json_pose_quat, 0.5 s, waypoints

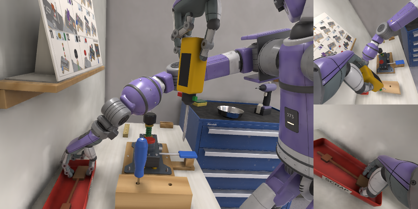R 685 -51 22, 0 1 -100, 100 0 0, 37, tips 14 22 124, 24 74 125, 6 75 125, -10 40 66. L 425 115 408, -1 2 -100, -44 90 2, 35, tips 16 -20 124, 25 -71 126, 6 -70 125, -10 -43 56. Base. Camera 552 501 403, -16 -95 -26, -99 14 9
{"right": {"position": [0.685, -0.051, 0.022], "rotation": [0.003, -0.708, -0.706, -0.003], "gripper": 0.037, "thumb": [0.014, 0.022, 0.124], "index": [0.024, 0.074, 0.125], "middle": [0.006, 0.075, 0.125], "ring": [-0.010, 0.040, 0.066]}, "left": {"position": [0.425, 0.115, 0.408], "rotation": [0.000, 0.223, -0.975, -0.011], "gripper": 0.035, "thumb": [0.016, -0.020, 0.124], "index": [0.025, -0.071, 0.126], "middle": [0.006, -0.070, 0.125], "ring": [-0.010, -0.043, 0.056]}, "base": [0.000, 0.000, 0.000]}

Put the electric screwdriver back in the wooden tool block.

{"right": {"position": [0.685, -0.053, 0.068], "gripper": 0.043, "thumb": [0.015, 0.018, 0.124], "middle": [0.006, 0.077, 0.125], "ring": [-0.010, 0.040, 0.065]}, "left": {"position": [0.425, 0.115, 0.409], "gripper": 0.020, "thumb": [0.021, -0.065, 0.106], "index": [0.022, -0.047, 0.118], "middle": [0.005, -0.049, 0.116], "ring": [-0.010, -0.044, 0.056]}}
